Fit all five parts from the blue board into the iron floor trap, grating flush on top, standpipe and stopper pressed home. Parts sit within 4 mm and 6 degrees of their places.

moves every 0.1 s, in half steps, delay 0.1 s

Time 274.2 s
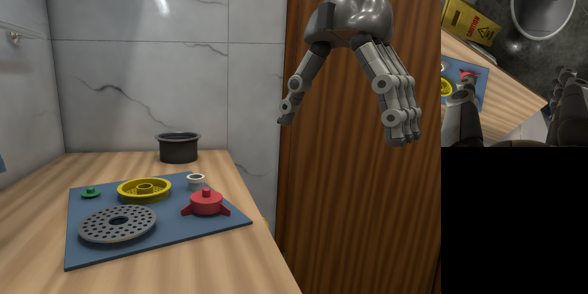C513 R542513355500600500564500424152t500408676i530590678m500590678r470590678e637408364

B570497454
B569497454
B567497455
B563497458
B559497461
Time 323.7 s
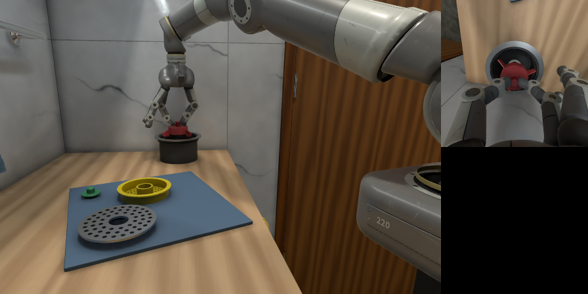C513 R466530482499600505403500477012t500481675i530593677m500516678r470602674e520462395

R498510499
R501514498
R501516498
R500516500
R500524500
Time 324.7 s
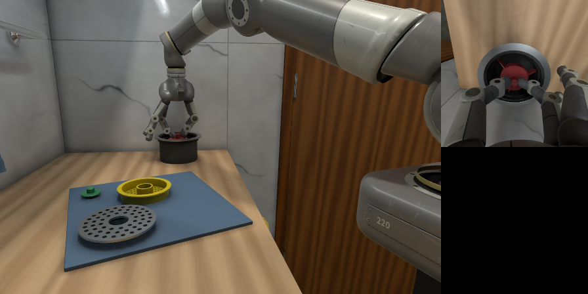C513 R466542482499600505403500477012t500481675i530594677m500516678r470602674e519464395

R500522500
R500514500
R500506500
hold
Ri500501499
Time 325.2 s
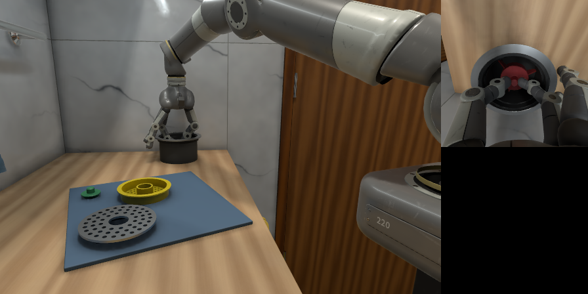C513 R466547482499600505403500477012t500481675i530594676m500516678r470602674e518465395

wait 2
Rt500503499m500496499r500503498
Rt500499500i500499501m500499500r500501500
Rt500498500m500501500
Rt500497500m500503500
Rt500497500m500504500
Rt500497500i500502499m500504500
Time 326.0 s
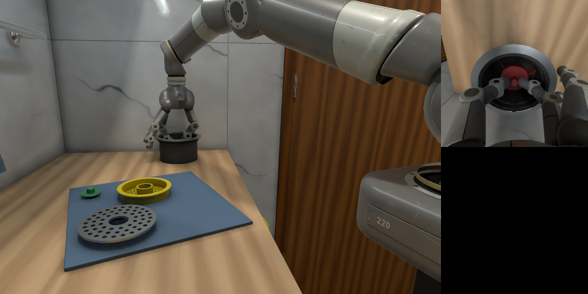C513 R466547482499600505403500477016t500479675i530593677m500518678r470602674e518465395

Rt500497500i500506497m500504500r500504498
Rt500497500
R500490500t500489500i500514493m500511500r500510494
R500470500t500485501i500516490m500514500r500512491
R499452494t500490501i500516490m500509500r500509494
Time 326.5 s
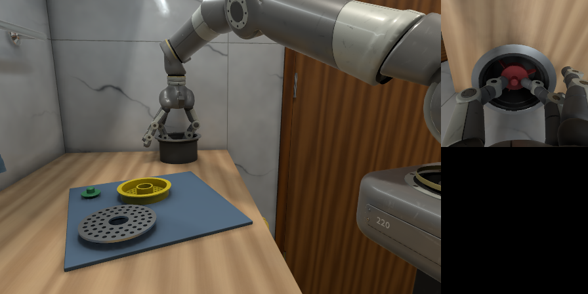C513 R466546482499600505403500477031t500472675i530604672m500526678r470608670e518465395

R499442482t500496500i500515489m500503500r500511492
R498446463r500510492
R495460439500498500500t500501500i500508494m500499500r500508493
R493476420500496500500i500505496
R491488406500490500500r500502498
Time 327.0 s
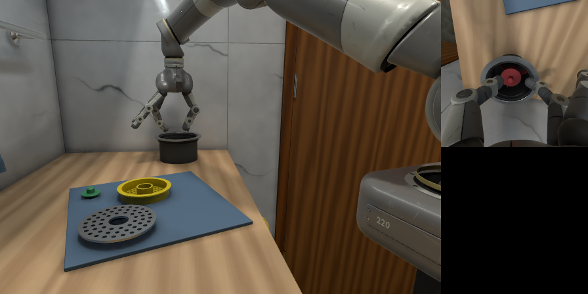C513 R465533472498600505403499476043t500466676i530623658m500532678r470622659e520453388

R491496398500486497500r500504496
R492498394500484497500i500502498
R491500396498484499500
R492500397498484499500
R492500397498482499500
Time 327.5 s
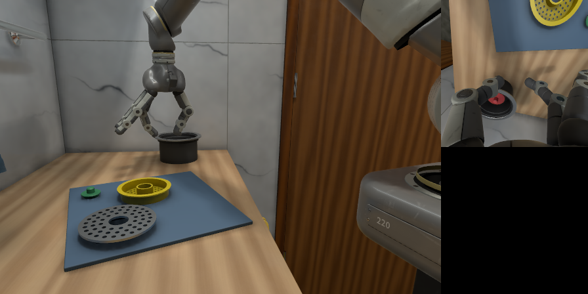C513 R463532444498600506407500463042t500466676i530623659m500532678r470622660e523435369

R492500397498480499500
R492502397500482500500
R492506397500482500500
R491514401498482499500
R492524407498484499500
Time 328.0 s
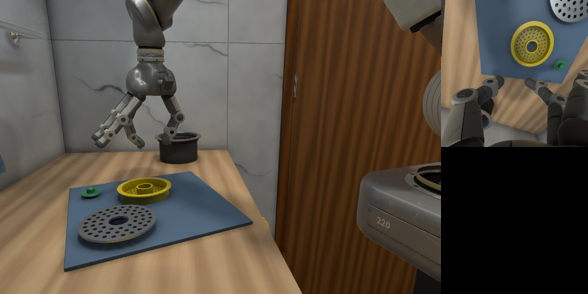C513 R460533416497600505415500447042t500466676i530623659m500532678r470622660e530424354

R493538422498486499500
R495554444498488499500
R498560466500492500500
R500550487500496500500
R500530497
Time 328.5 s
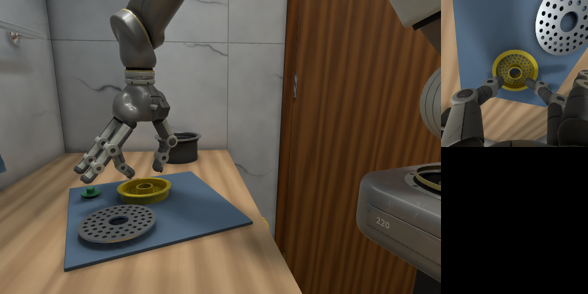C513 R459546399497600505421501438042t500466676i530623659m500532678r470622660e529423348

R500514500
R500504500
hold
hold
hold
R500510500
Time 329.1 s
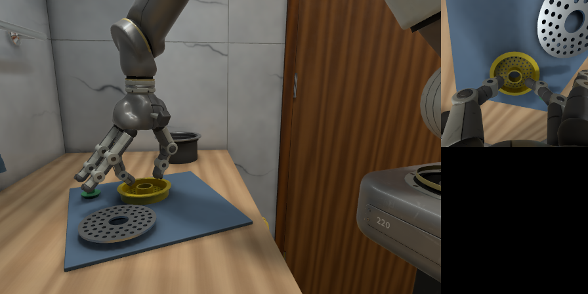C513 R459549400497600505422501438042t500466676i530623659m500532678r470622660e527424349

R500518500
R500522500
R500520500
R500516500499500502500
R500512500
